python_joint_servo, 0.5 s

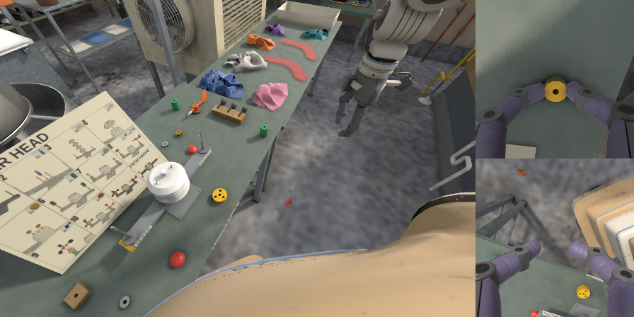R joints 142 59 -135 117 -80 22 -12, 322 -410 251, -1 0 -100, -88 48 1, 28, tips 0 -23 146, 0 22 146. L joints 80 46 -128 32 -55 32 -40, 400 596 21, 0 0 -100, 64 77 0, 18, tips 0 18 145, 0 -16 146. Torso joints 600. Base. Camera 85 -27 600, 55 -22 -81, -37 -93 0
right.servo_j([2.471, 1.024, -2.355, 2.038, -1.400, 0.389, -0.203])
right.gripper.move(0.028)
right.move_thumb(0.000, -0.023, 0.146)
right.move_index(0.000, 0.022, 0.146)
left.servo_j([1.402, 0.796, -2.241, 0.566, -0.960, 0.561, -0.701])
left.gripper.move(0.018)
left.move_thumb(0.000, 0.018, 0.145)
left.move_index(0.000, -0.016, 0.146)
torso.move(0.600)
base.move(0.000, 0.000, 0.000)

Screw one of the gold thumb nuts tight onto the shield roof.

right.gripper.move(0.029)
right.move_thumb(0.000, -0.022, 0.145)
right.move_index(0.000, 0.023, 0.146)
left.servo_j([1.763, 1.156, -2.003, 1.221, -1.220, 0.151, -0.581])
left.gripper.move(0.003)
left.move_thumb(0.000, -0.001, 0.136)
left.move_index(0.000, 0.012, 0.131)
